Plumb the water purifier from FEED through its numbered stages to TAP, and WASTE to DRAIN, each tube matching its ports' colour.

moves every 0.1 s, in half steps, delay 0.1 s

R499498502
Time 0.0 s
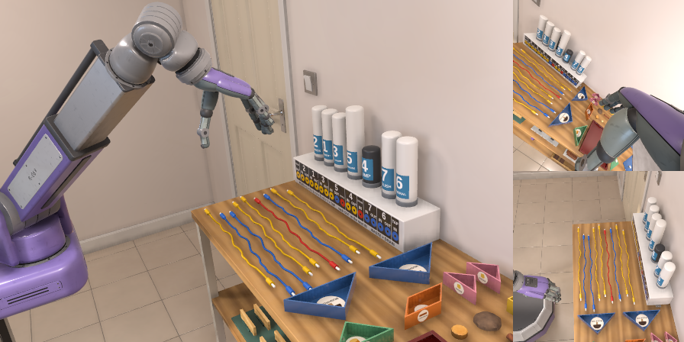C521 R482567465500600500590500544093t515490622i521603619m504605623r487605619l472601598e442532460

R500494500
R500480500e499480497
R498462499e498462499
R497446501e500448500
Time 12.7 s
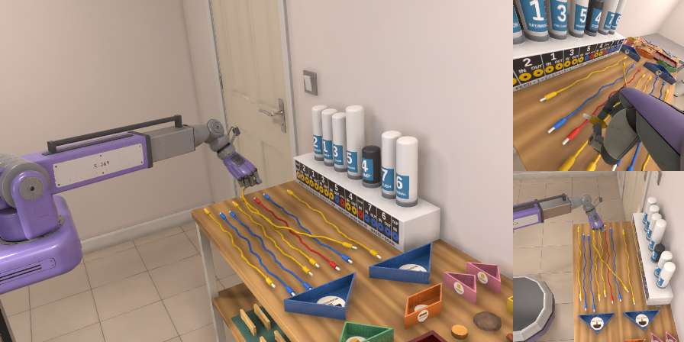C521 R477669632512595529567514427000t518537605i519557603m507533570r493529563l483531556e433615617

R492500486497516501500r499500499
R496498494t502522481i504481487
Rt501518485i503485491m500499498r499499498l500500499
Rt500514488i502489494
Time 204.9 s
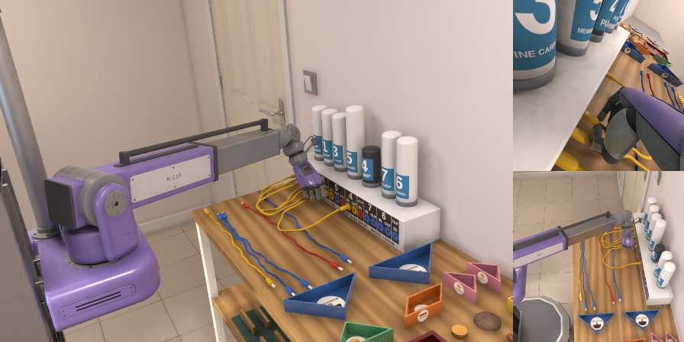C521 R531682624508597521541516410000t517535604i520556603m506536587r492531578l482532570e497625617

R501498498t504526480i505477478m500498496l502499496
R507498503501502498500t504527479i504477478m500498496r500499496l502499496
R514498508501504498500t505527478m500498496r500499496l502500496
R519498512500508500500i506478479m500498496r500499496l501499496
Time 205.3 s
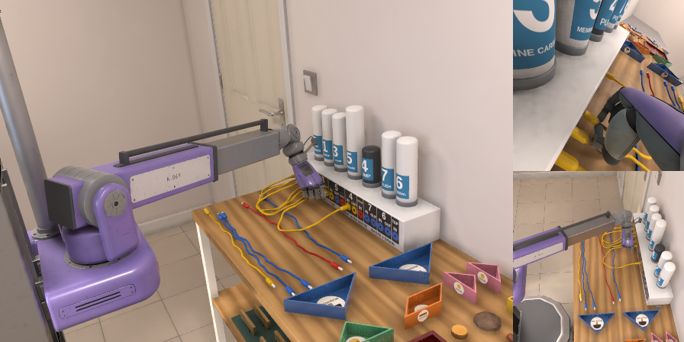C521 R531682625509597521540516410000t516538604i520555602m506533582r492530574l483531565e497626618

R524500516500510500500i506477478m500499496r500499496l501499496
R526500516500512500500t506526477m501499496r500499496l501499496
R525500518501510498500m501499496r500499496
R526500516500506500500m500499496r500499496l500500498
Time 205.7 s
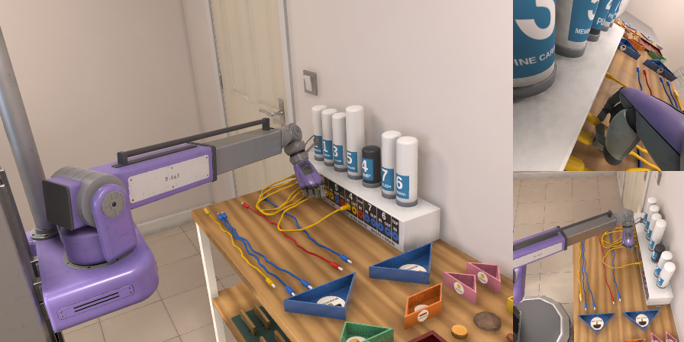C521 R532682625511597520532516407000t513539604i519556603m507532577r492529569l484530560e500626620

R525502512m500499496r500499496l500501498
R520504510
R517506511m500500497r500500496l500501499
R517506513
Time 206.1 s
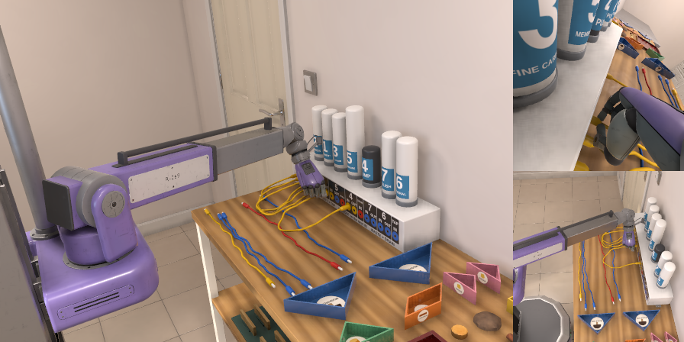C521 R533682625511597520531516406000t512540604i519556603m507531572r492528566l483531557e501626621

R516508515
R515506516m500501498r500501498
R514506518
R515504516
R515502516
R516502515
R515502512t509524480i506476480
R509502505500492500500t508517486i505480486m500500503r499500502l500500502
R501500498500488500500t506503496i501494497m500501506r499501507l500500508
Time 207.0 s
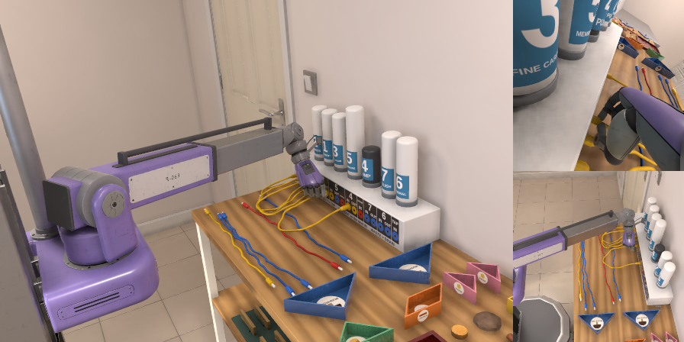C521 R533682626511597520531516406000t512541604i519557602m507532570r492529564l483531557e500626621

R495500496499488502500t505492500i499506502m499503513r499500509l500500510
R493498495t503490501i498509503m499502509r499502510l500501510
R488496493501496496500t502490501i498510503r500502506
R480494490504496491500t502491502i499505501m500501503r500501503l500502505
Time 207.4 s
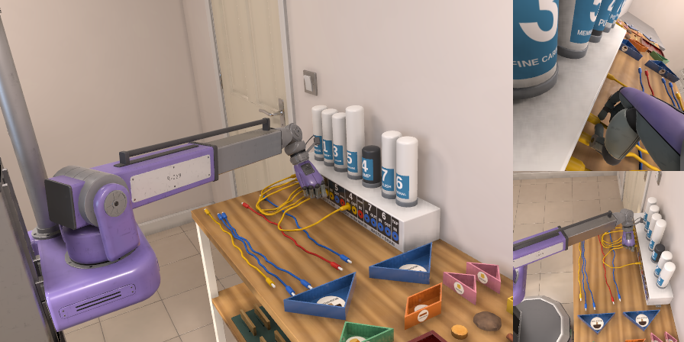C521 R532682625510597521536516408000t516536603i519561604m506534581r491530574l482531566e498625619

R473492486506494485500t503494501i500501500m500501503r500501501l500501502
R471488485505494487500t501500500i500499500m500501503l500501502
R479490488504496491500t499503500m500501503
R489494494i500499500m500501503
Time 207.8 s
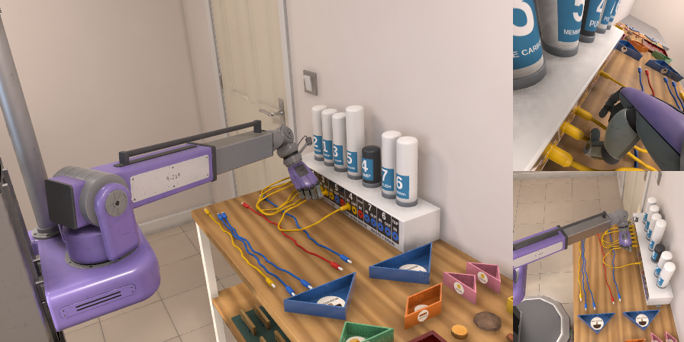C521 R527681623517595525541516410007t519528604i518566605m506535584r491532578l482532570e489625614

Rl500500501
hold
hold
R495492496t500499500i500501500
R490486492
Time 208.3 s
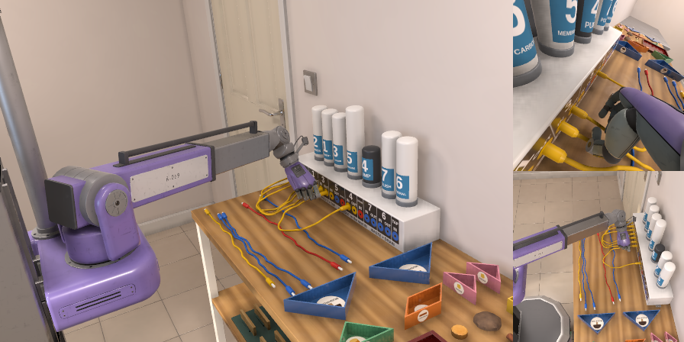C521 R527681623518595525541516410005t517531605i518565605m506536587r491532578l482532570e489625613

R484478481500502500500
R479472466500506500500
R478470445500512500500
R481474426500518500500
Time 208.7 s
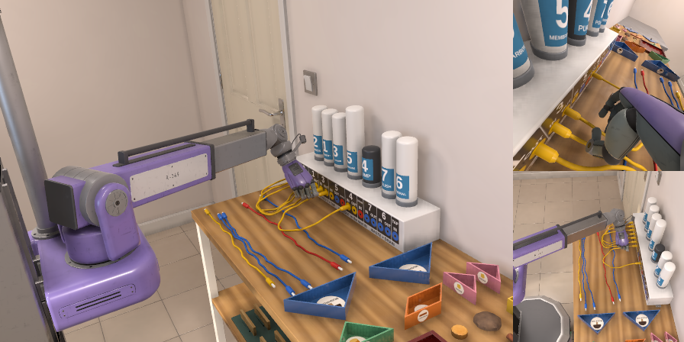C521 R524677620518595525540516410006t517530605i518566605m506536587r491532578l482532570e486622611

R487482416498522499500
R493490416498522499500
R498496433498518499500
R498500454500512500500
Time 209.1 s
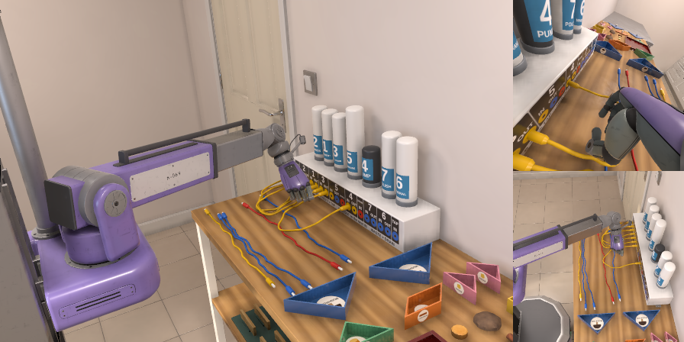C521 R522674606522595522528515405006t517530605i518566605m506536587r491532578l482532570e484619600

R500500477500506500500
hold
hold
hold
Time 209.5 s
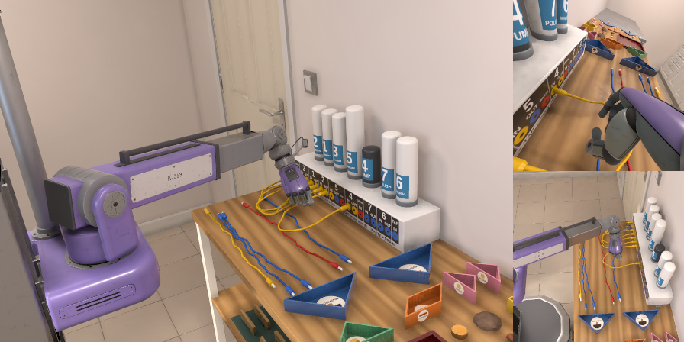C521 R522674600523595520523515404006t517530604i518566605m506536587r491532578l482532570e485619596

hold
B500506500
B499516500
B499528500
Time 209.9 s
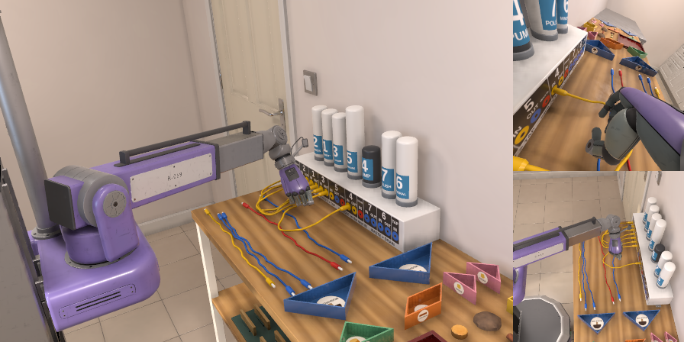C521 R521674602523595521523515404006t517530605i518566605m506536587r491532578l482532570e484619598

B499538501
R497498501 B499548501
B498557501
B498563500
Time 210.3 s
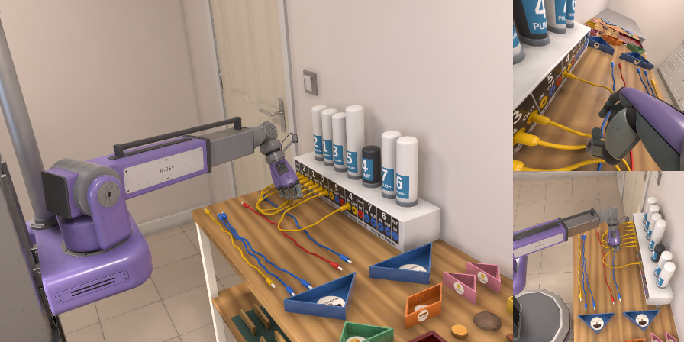C521 R512674619523595521523515404006t517530605i518566605m506536587r491532578l482532570e474619615

B498567501
B498569501
B498569501
B498568501
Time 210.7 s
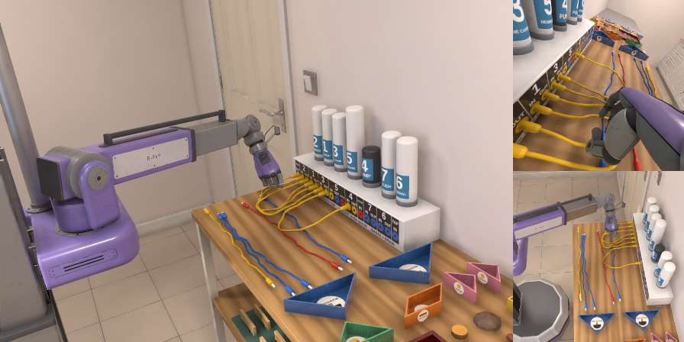C521 R500674641523595520524515404006t517530605i518566605m506536587r491532578l482532570e465619634

B498563501
B498558501
B498550500
B499540500
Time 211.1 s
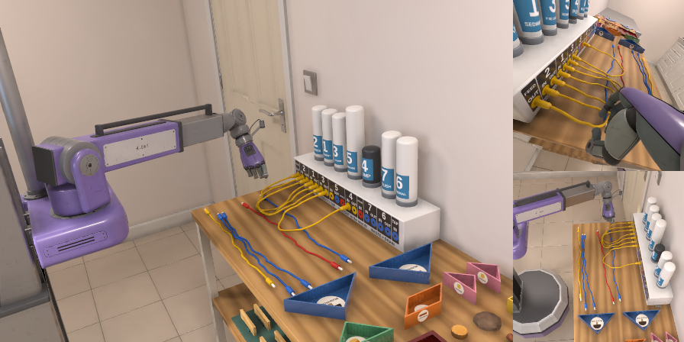C521 R487674664523595520524515404006t517530605i518566605m506536587r491532578l482532570e452619657

B499529500
B499518501
hold
hold
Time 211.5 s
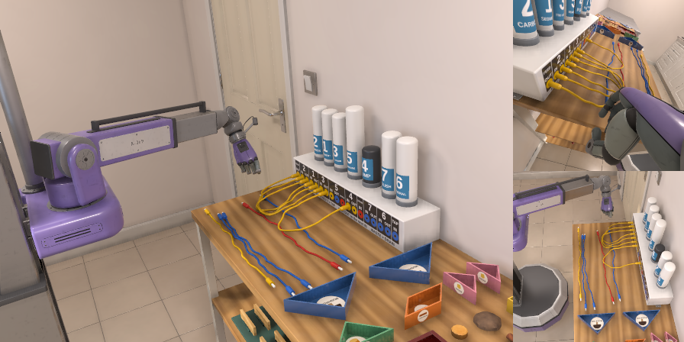C521 R482674674523595520524515404006t517530605i518566605m506536587r491532578l482532570e446619669

hold
hold
hold
hold
